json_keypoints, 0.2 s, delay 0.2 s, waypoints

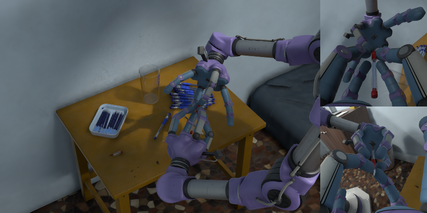R 525 -53 253, -23 95 -21, 50 -7 -86, 4, tips 0 -12 163, 116 0 177, 0 12 163, -116 0 177. L 516 -21 246, 23 -95 21, -81 -31 -49, 22, tips 0 21 179, 21 0 179, 0 -21 178, -21 0 178. Camera -64 1067 1420, 41 -61 -68, -85 -53 -3
{"right": {"points": [551.8, -167.6, 277.5, 518.9, -52.5, 263.0, 530.7, -54.1, 242.6], "thumb": [0.0, -11.6, 162.7], "index": [116.0, 0.0, 177.1], "middle": [0.0, 11.6, 162.9], "ring": [-116.0, 0.0, 177.1]}, "left": {"points": [487.7, 93.2, 221.3, 498.8, -27.2, 236.0, 532.9, -14.2, 256.6], "thumb": [0.0, 20.8, 178.7], "index": [20.6, 0.3, 178.9], "middle": [-0.3, -20.7, 178.3], "ring": [-20.7, 0.2, 178.4]}}

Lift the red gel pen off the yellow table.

{"right": {"points": [551.8, -167.6, 277.5, 519.7, -52.6, 261.7, 529.9, -54.0, 244.0], "thumb": [0.0, -4.5, 157.5], "index": [115.6, 0.0, 177.3], "middle": [0.0, 0.6, 154.9], "ring": [-115.6, 0.0, 177.3]}, "left": {"points": [489.6, 88.5, 222.8, 500.8, -31.9, 237.3, 534.9, -19.0, 257.9], "index": [21.0, 0.1, 178.5], "middle": [-0.3, -21.1, 178.5], "ring": [-21.0, 0.1, 178.6]}}
